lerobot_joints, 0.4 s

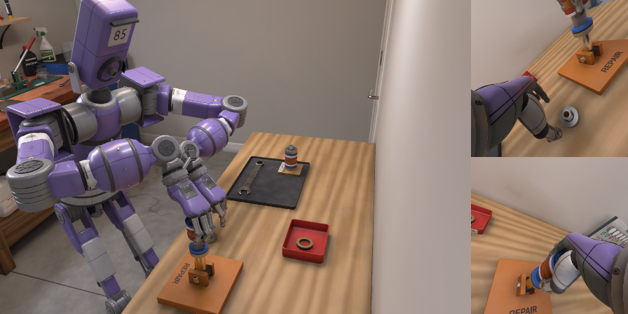R joints 115 34 -89 105 -127 86 -100, 566 -93 176, 1 -3 -100, 99 -16 1, 41, tips 15 18 124, 21 73 125, 4 75 126, -12 68 122. L joints 102 41 -98 128 34 -85 93, 450 79 65, 2 0 -100, -100 -1 -2, 41, tips 15 -8 124, 15 -85 125, 7 -43 74, -10 -41 66. Torso joints 444. Base. Camera 1135 -622 775, -57 69 -45, 78 62 -4
{"right_j1.pos": 115.0, "right_j2.pos": 34.4, "right_j3.pos": -88.6, "right_j4.pos": 104.6, "right_j5.pos": -126.5, "right_j6.pos": 86.3, "right_j7.pos": -100.4, "right_grip.pos": 43, "right_thumb_x.pos": 14.9, "right_thumb_y.pos": 18.1, "right_thumb_z.pos": 124.3, "right_index_x.pos": 20.6, "right_index_y.pos": 73.0, "right_index_z.pos": 125.1, "right_middle_x.pos": 4.2, "right_middle_y.pos": 74.9, "right_middle_z.pos": 125.6, "right_ring_x.pos": -12.4, "right_ring_y.pos": 68.0, "right_ring_z.pos": 122.0, "left_j1.pos": 101.6, "left_j2.pos": 41.3, "left_j3.pos": -97.7, "left_j4.pos": 128.3, "left_j5.pos": 33.8, "left_j6.pos": -84.6, "left_j7.pos": 93.4, "left_grip.pos": 42, "left_thumb_x.pos": 15.0, "left_thumb_y.pos": -8.4, "left_thumb_z.pos": 124.3, "left_index_x.pos": 14.8, "left_index_y.pos": -85.0, "left_index_z.pos": 125.4, "left_middle_x.pos": 6.6, "left_middle_y.pos": -43.1, "left_middle_z.pos": 73.9, "left_ring_x.pos": -10.3, "left_ring_y.pos": -40.6, "left_ring_z.pos": 65.7, "t1.pos": 444.1, "forward.pos": 0.0, "left.pos": 0.0, "turn_left.pos": 0.0}

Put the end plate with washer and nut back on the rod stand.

{"right_j1.pos": 112.5, "right_j2.pos": 34.4, "right_j3.pos": -90.1, "right_j4.pos": 104.7, "right_j5.pos": -129.4, "right_j6.pos": 84.4, "right_j7.pos": -99.1, "right_grip.pos": 27, "right_thumb_x.pos": 15.8, "right_thumb_y.pos": 37.9, "right_thumb_z.pos": 120.3, "right_index_x.pos": 20.2, "right_index_y.pos": 61.1, "right_index_z.pos": 122.3, "right_middle_x.pos": 4.6, "right_middle_y.pos": 67.0, "right_middle_z.pos": 123.5, "right_ring_x.pos": -12.4, "right_ring_y.pos": 68.5, "right_ring_z.pos": 122.0, "left_j1.pos": 101.6, "left_j2.pos": 41.3, "left_j3.pos": -97.7, "left_j4.pos": 128.4, "left_j5.pos": 33.8, "left_j6.pos": -84.6, "left_j7.pos": 93.5, "left_grip.pos": 42, "left_thumb_x.pos": 15.0, "left_thumb_y.pos": -8.0, "left_thumb_z.pos": 124.3, "left_index_x.pos": 14.8, "left_index_y.pos": -85.4, "left_index_z.pos": 125.4, "left_middle_x.pos": 6.6, "left_middle_y.pos": -43.1, "left_middle_z.pos": 74.0, "left_ring_x.pos": -10.3, "left_ring_y.pos": -40.5, "left_ring_z.pos": 65.2, "t1.pos": 444.2, "forward.pos": 0.1, "left.pos": 0.0, "turn_left.pos": 0.0}
